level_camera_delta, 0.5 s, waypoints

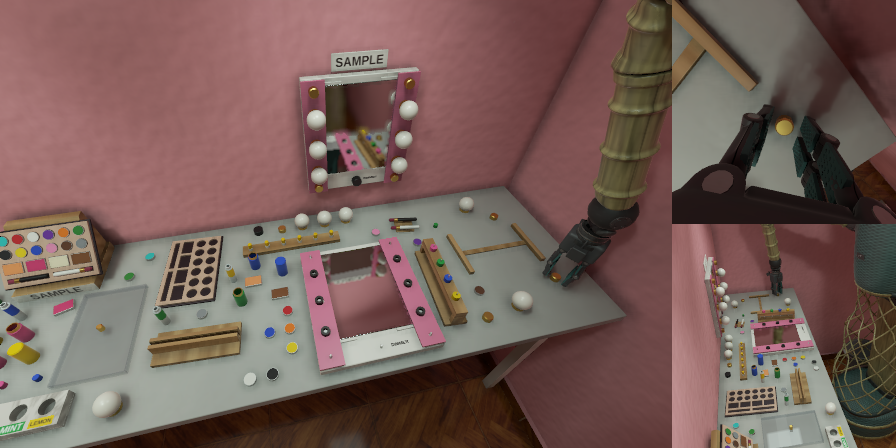R 619 706 502, 1 100 -1, 67 -1 -74, 38. Camera 1541, 0 72 70, 100 0 0

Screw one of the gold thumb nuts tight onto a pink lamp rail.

R501516500500500500500
